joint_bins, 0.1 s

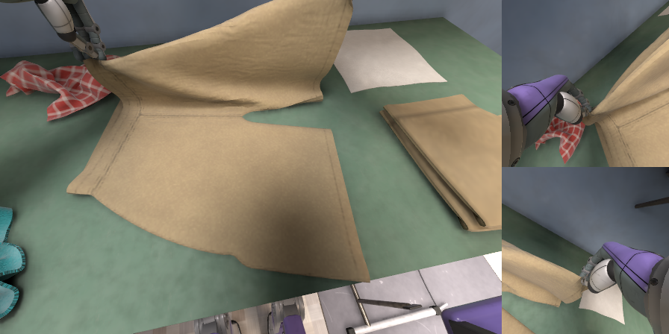R joints 140 53 -71 107 74 -98 57, 558 -220 219, 0 -1 -100, 99 -13 0, 0, tips 14 47 121, 21 55 125, 4 55 125, -12 49 122. L joints 133 55 -80 107 73 -76 44, 588 197 127, 0 0 -100, -99 16 0, 0, tips 15 -52 119, 22 -55 125, 3 -51 123, -12 -49 122. Torso joints 256. Base. Head -10 59. Camera 197 -12 322, 51 -9 -85, -18 -98 0

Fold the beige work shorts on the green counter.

129 130 131 133 131 126 131 0 128 128 128 128 128 128 128 128 128 128 128 128 128 131 129 132 129 127 128 0 128 128 128 128 128 128 128 128 128 128 128 128 128 128 128 128 128 128
